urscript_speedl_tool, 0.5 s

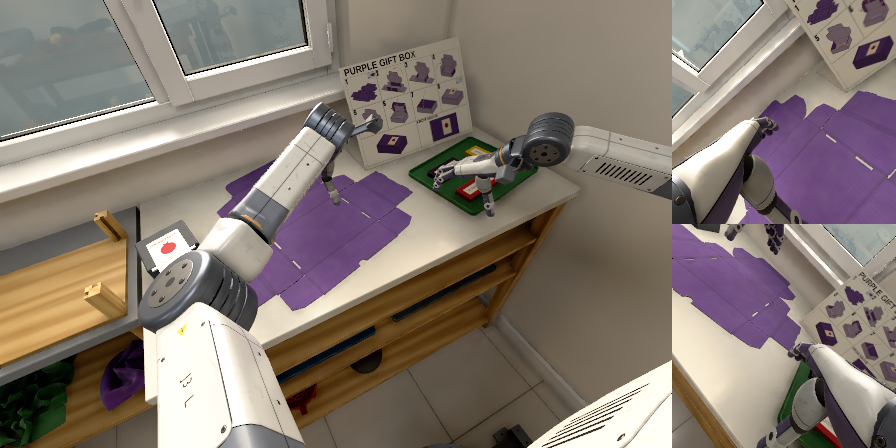R 255 511 541, -2 100 1, -70 -2 71, 96, tips 15 -21 118, 21 115 117, 4 119 116, -13 123 112, -29 119 91. L -71 452 563, -1 100 1, 43 2 -90, 96, tips 15 27 114, 21 -121 114, 4 -122 116, -13 -123 112, -29 -119 91. Base. Camera 1440, -7 72 69, 100 9 0

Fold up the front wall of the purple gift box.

speedl(in_tool([0.078, 0.224, 0.045, -0.01, 0.00, -0.32]), a=5) # right
rq_move(0) # right
set_thumb([0.000, -0.024, -0.013]) # right
set_index([0.000, 0.017, -0.008]) # right
set_middle([0.000, 0.009, -0.003]) # right
set_ring([0.000, 0.000, 0.000]) # right
set_little([0.000, 0.000, 0.000]) # right
speedl(in_tool([-0.022, -0.065, 0.086, 0.02, 0.00, -0.02]), a=5) # left
rq_move(0) # left
set_thumb([0.000, 0.000, 0.000]) # left
set_index([0.000, 0.000, 0.000]) # left
set_middle([0.000, 0.000, 0.000]) # left
set_ring([0.000, 0.000, 0.000]) # left
set_little([0.000, 0.000, 0.000]) # left
set_base([0.000, 0.000, 0.000])
